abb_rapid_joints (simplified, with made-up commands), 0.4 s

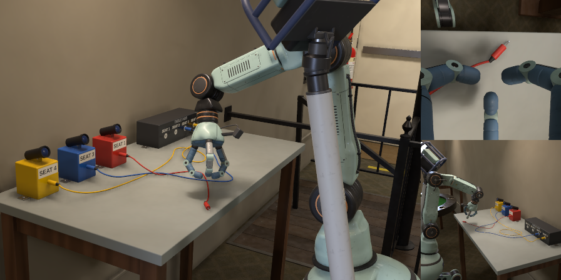R joints -1 -9 114 25 79 -71, 307 108 885, -27 41 -87, 49 84 24, 28, tips 0 -22 132, 19 11 132, -19 11 132. Torso joints 27. Base. Camera -238 1186 1336, 43 -86 -27, -88 -46 5
MoveAbsJ [-1.0,-9.5,114.1,24.6,79.1,-70.7], v10, fine, tool0;
g_MoveTo 28.1;
Set_thumb [0.0,-21.9,132.5];
Set_index [18.8,11.0,132.3];
Set_middle [-19.4,11.2,132.4];
Set_torso [26.7];
Set_base [0.0,0.0,0.0];

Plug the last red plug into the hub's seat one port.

MoveAbsJ [-1.2,-9.2,114.6,24.8,78.8,-72.0], v10, fine, tool0;
g_MoveTo 26.1;
Set_thumb [0.0,-19.9,132.5];
Set_index [17.3,10.0,132.3];
Set_middle [-17.5,10.3,132.5];
Set_base [0.1,0.0,0.0];
